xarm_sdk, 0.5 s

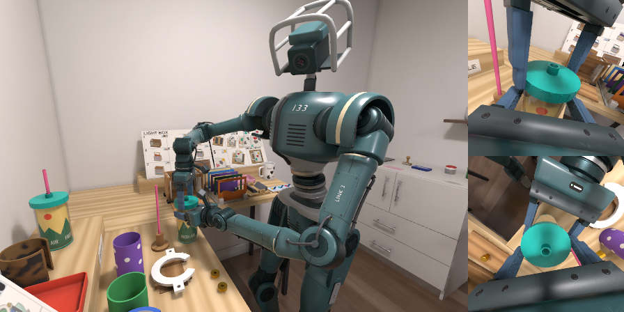R 409 -195 159, 0 0 -100, 55 83 0, 89. L 408 -192 119, 34 -92 -21, -94 -35 0, 79. Base. Camera 599 570 517, -44 -87 -23, -89 45 2
right.set_servo_cartesian([409.4, -194.8, 158.9, -179.8, -0.1, 146.4])
right.set_gripper_position(685)
left.set_servo_cartesian([407.9, -192.2, 119.0, 179.2, -78.0, -68.5])
left.set_gripper_position(612)
base.move(0.0, 0.0, 0.0)

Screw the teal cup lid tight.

right.set_servo_cartesian([409.1, -194.0, 157.6, -179.8, -0.4, 90.4])
right.set_gripper_position(610)
left.set_servo_cartesian([407.8, -192.8, 119.0, 179.4, -78.0, -68.7])
left.set_gripper_position(535)
